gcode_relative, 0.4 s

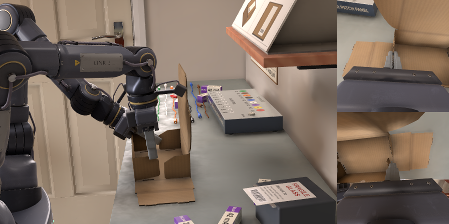R 457 -115 73, 10 3 -99, -2 -100 -4, 0. L 480 100 36, 82 -1 -58, -1 -100 0, 2. Base. Camera 403 -1260 483, 8 96 -26, 99 -10 -5

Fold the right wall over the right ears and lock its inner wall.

T1 G91 G1 X20.3 Y-73.4 Z22.4 A17.5 B-14.1 C-7.5 S0.1
T2 G91 G1 X-0.5 Y-0.2 Z0.3 A0.0 B0.0 C0.0 S0.1
